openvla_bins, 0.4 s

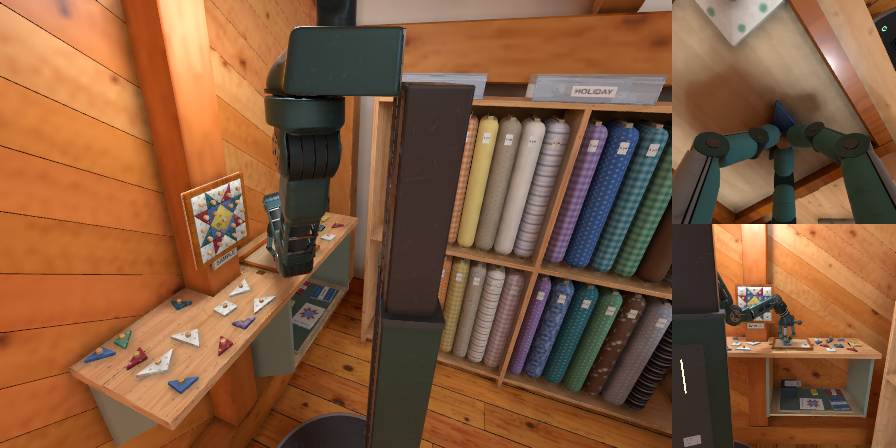R -198 114 1177, -1 91 42, -1 42 -91, 8, tips 0 -13 151, 11 6 151, -11 6 151. Base. Camera 635, 1 -91 -42

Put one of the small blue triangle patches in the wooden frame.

128 128 128 128 130 129 16 128 120 131 135 132 132 120 134 133 128 128 128
